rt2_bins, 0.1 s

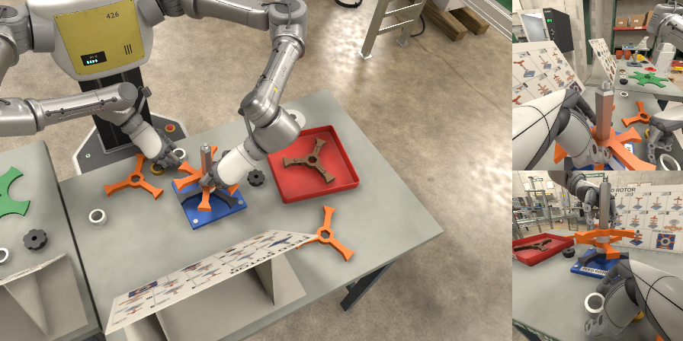R 482 73 19, 0 55 -84, 100 1 0, 34, tips 13 16 134, 17 86 135, 7 47 80, -11 43 71. L 649 102 123, -47 -28 -84, -50 86 0, 26, tips 13 -18 134, 16 -73 135, 7 -48 68, -11 -46 60. Base. Camera 1185 -100 997, -47 30 -83, 46 89 6

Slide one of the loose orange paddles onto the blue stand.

0 128 128 128 128 128 128 171 128 127 128 128 127 128 128 128 128 128 128 128 128 128 128 128 128 128 226 128 132 129 128 124 130 128 128 128 128 128 128 128 128 128
